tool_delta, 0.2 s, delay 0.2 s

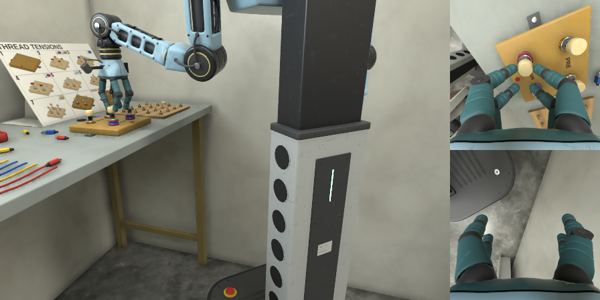R 356 548 1037, -8 98 20, 1 -20 98, 112, tips 19 -66 131, 19 66 131, -19 66 131, -19 -66 131. L -328 157 916, 0 100 0, -77 0 63, 23, tips 19 20 132, 19 -20 131, -19 -17 131, -19 16 131. Base. Camera 1076, 0 31 95, 100 1 0

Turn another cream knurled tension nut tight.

R500500500500500500500t500500500i500500500m500500500r500500500 L505488500500500578481t500487495i500518493m500515494r500485493 B500500500
